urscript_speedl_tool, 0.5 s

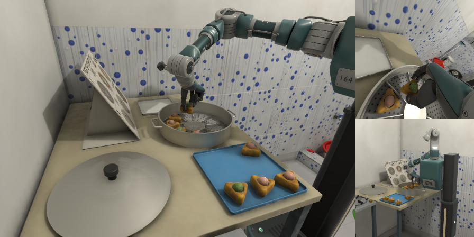R 55 323 772, -4 100 7, 58 -3 81, 42, tips 15 17 124, 23 74 125, 6 73 125, -10 41 61, -21 40 55. Base. Camera 1194, 1 45 89, 100 -3 0

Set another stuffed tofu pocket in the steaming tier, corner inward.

speedl(in_tool([0.027, 0.025, 0.051, -0.01, -0.01, 0.18]), a=5)
rq_move(185)
set_thumb([0.000, 0.000, 0.000])
set_index([0.000, 0.000, 0.000])
set_middle([0.000, 0.000, 0.000])
set_ring([0.000, 0.000, 0.000])
set_little([0.000, 0.000, 0.000])
set_base([0.000, 0.000, 0.000])
